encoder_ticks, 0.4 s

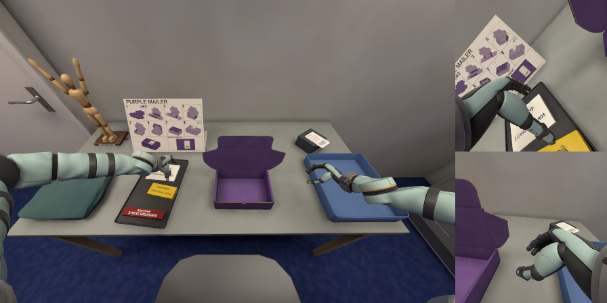R joints 28 90 -61 115 7 -12 135, 428 -318 177, 17 64 -75, 97 -26 0, 36, tips 12 15 105, 18 63 106, 3 64 105. L joints 67 64 -96 98 42 -41 94, 511 261 100, 1 -4 -100, -100 8 -1, 81, tips 13 11 103, 18 -89 104, 4 -90 105. Torso joints 326. Base. Head 0 45. Camera 99 -1 684, 67 0 -74, 0 -100 0
2364,3073,1359,3361,2131,1916,3579,36,12,15,105,18,63,106,3,64,105,2808,2774,955,3167,2521,1577,3122,81,13,11,103,18,-89,104,4,-90,105,326,0,0,2048,2049,2560

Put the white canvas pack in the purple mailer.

2349,3070,1375,3356,2122,1924,3586,36,13,16,105,17,64,105,3,63,105,2850,2776,871,2990,2621,1775,2901,81,13,10,103,18,-89,104,3,-89,105,326,0,0,2048,2048,2561
